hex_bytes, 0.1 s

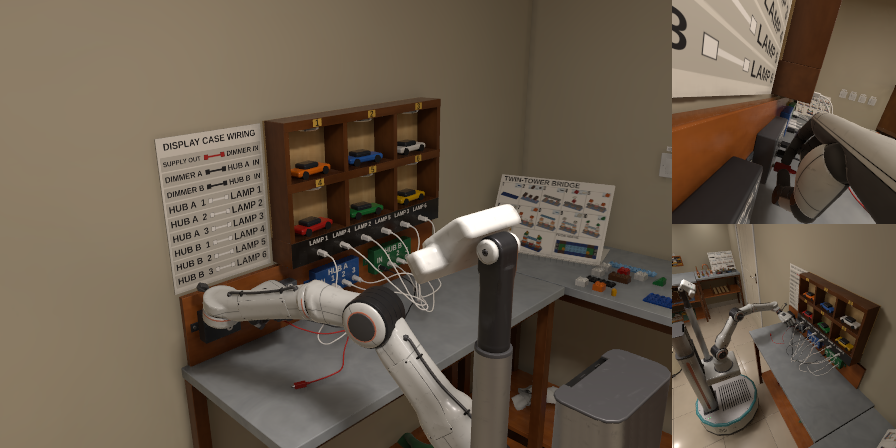R -206 753 1493, 2 83 56, 71 -41 57, 0, tips 24 52 154, 26 81 157, 9 64 89, -14 61 79, -31 60 72. Base. Camera 835, -1 31 95, 100 4 0

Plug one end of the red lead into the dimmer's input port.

8107FA80A800800800FFF800800800800800800800800800800800800800800800800800800
